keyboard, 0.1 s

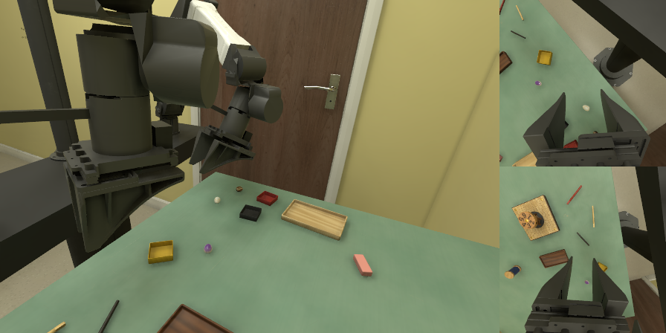R -164 185 218, -4 100 -4, -66 0 75, 36. L -100 228 508, -35 89 -30, -52 9 85, 63. Camera 334, 3 41 91, 100 -6 0

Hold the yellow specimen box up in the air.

L> a4 f3 s22 q1 j1
